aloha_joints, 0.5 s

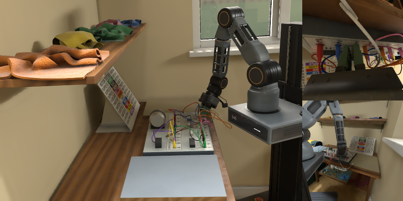R joints 76 33 140 -92 -34 12, 231 -263 60, 56 5 -83, -10 100 -1, 10. Torso joints 498. Base. Camera 1025 1191 676, -32 -90 -31, -93 35 -6
[1.332, 0.578, 2.436, -1.606, -0.589, 0.212, 0.10, 0.498, 0.000, 0.000, 0.000]

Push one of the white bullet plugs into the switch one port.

[1.323, 0.583, 2.434, -1.598, -0.572, 0.213, 0.21, 0.497, 0.000, 0.000, 0.000]
